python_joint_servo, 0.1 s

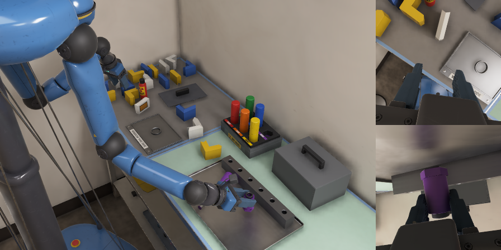R joints 84 2 81 57 -51 106, 275 -687 79, 70 -50 -50, 58 82 -1, 35. L joints -32 6 119 -11 -107 27, 457 26 213, 34 0 -94, 0 -100 0, 50. Torso joints 825. Base. Camera -564 -1024 1104, 65 45 -62, 55 -83 -3
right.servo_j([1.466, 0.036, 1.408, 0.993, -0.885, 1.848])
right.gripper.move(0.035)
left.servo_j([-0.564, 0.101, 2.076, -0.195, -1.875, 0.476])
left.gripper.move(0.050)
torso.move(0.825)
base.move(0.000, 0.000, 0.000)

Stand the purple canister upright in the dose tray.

right.servo_j([1.470, 0.047, 1.358, 1.012, -0.875, 1.816])
right.gripper.move(0.026)
left.servo_j([-0.562, 0.100, 2.078, -0.194, -1.874, 0.475])
